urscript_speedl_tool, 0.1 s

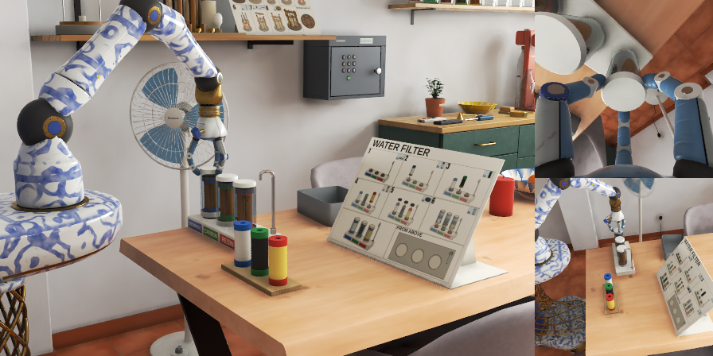R -158 349 1807, 0 100 0, -66 0 75, 52, tips 0 -34 145, 30 17 146, -29 17 145. Base. Camera 519, 0 20 98, 100 0 0

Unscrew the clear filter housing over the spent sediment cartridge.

speedl(in_tool([0.000, 0.000, 0.004, 0.01, 0.00, -2.18]), a=5)
rq_move(189)
set_thumb([0.000, 0.000, 0.000])
set_index([0.012, 0.004, 0.011])
set_middle([-0.007, 0.005, 0.010])
set_base([0.000, 0.000, 0.00])
